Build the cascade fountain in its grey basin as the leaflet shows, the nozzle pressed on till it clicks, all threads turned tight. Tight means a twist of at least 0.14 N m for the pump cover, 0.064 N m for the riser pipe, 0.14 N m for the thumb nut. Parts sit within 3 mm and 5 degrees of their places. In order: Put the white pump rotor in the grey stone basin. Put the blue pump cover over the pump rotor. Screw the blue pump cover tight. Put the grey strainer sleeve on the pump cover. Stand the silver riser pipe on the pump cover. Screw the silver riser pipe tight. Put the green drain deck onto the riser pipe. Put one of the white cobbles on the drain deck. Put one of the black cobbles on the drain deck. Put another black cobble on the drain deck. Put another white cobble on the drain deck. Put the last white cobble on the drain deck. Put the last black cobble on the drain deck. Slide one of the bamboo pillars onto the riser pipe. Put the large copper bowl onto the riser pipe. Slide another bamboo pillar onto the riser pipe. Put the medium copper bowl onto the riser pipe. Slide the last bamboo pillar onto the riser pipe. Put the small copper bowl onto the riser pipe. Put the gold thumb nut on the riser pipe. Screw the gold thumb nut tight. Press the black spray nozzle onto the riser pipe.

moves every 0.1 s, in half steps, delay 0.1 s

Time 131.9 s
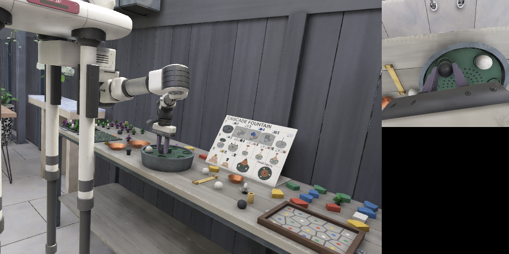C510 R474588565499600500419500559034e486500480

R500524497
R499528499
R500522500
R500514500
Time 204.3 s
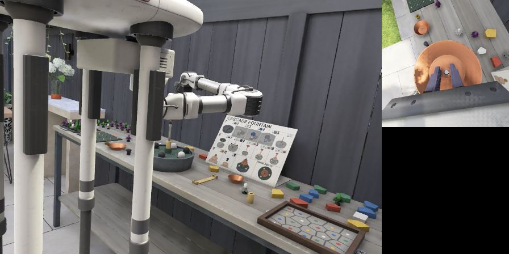C510 R479548590468585543579499561023e553513495

R499548499
R499566499
R500572497
R500576497
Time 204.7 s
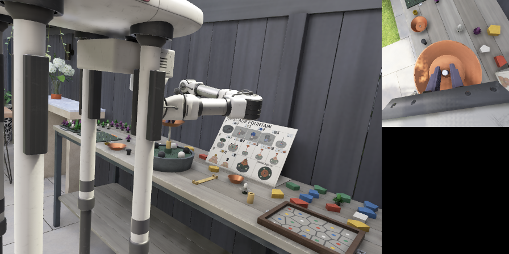C510 R478556591468585542579499561023e554517495

R500574497
R500566497
R500554497
R500540497
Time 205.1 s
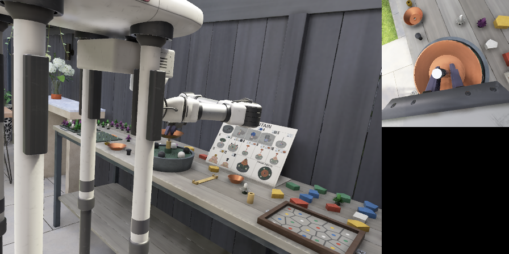C510 R478573591468585543579499561023e554525495

R500526497
R500514497
hold
hold
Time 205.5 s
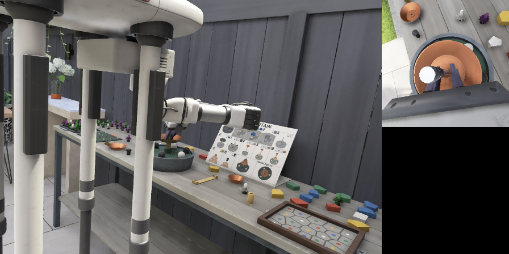C510 R478577591468585543579499561023e554528494

R500502497497500500511
hold
hold
hold
hold
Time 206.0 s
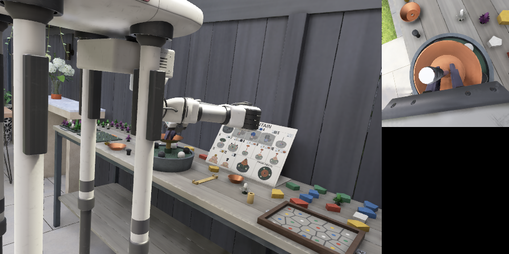C510 R478577591468585542579500561023e554528495

R500502500500500500500
hold
hold
R511486486
R527468471
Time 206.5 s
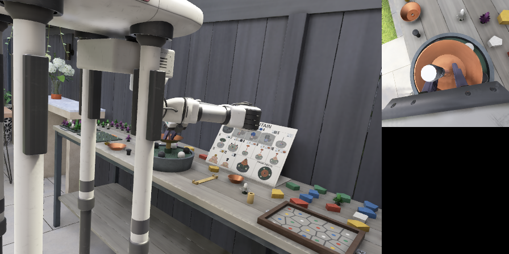C510 R478577590468585542579500561034e554528494

R549456453
R564458437500502500510
R577470430500506500500
R586484428500510500500
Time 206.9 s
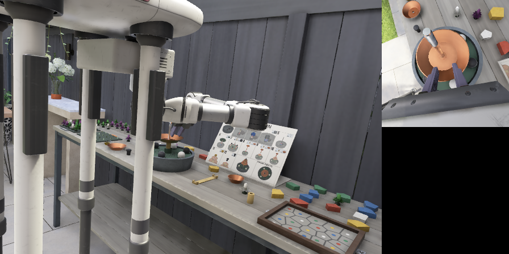C510 R489569579468585543580499560035e557524481

R586496425500512500500
R584502423500514500500
R582506420497514500500
R580510419497516500500e470520384
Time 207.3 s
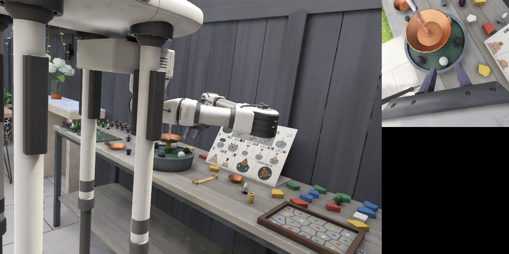C510 R507568563473585546585499552044e556525455

R580512419499516499500
R580514419500518500500
R579514418500518500500
R579512418499518499500
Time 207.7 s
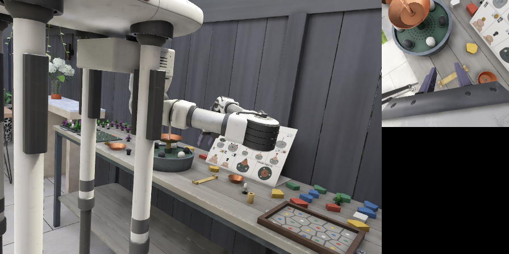C510 R524570546478585549591500542044e549529431

R580512419499518499500
R580512419499518501500
R580514419499516501500
R580514419499516499500
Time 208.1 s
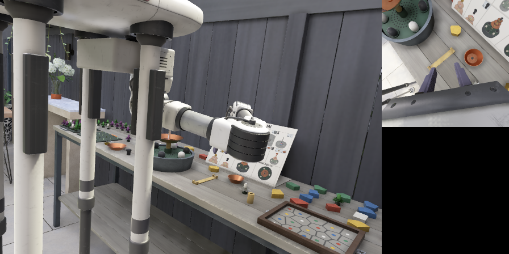C510 R541573529484585551595500530044e536532412

R579512418499518499500
R579512418499518499500
R579512418500520500500
R580514419500520500500
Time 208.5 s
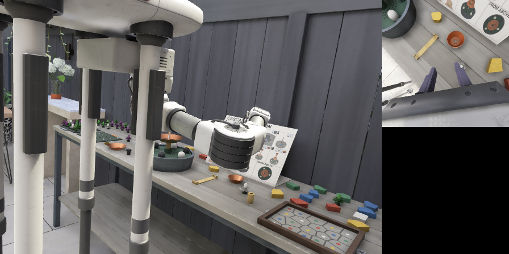C510 R557575512491585552598500518044e525534400

R582514418497522500500
R580512419497524500500
R579512418499526499500
R579512418499526499500e473514484
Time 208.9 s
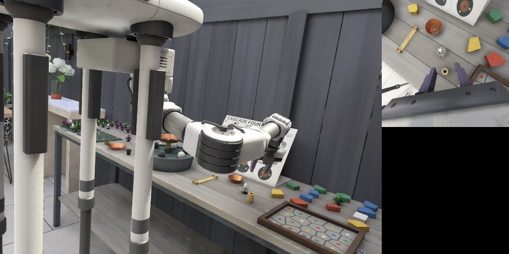C510 R574578494499585552600500501044e517535395

R580512416499526499500e482510490
R582514418500528500500
R580512419500528500500
R579512418499528499500
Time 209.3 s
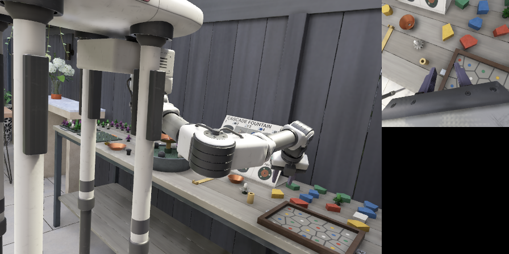C510 R591581477509585551598500482044e513537392

R579512418499528499500
R579512418499530499500
R580512419499528501500
R582512418499528501500
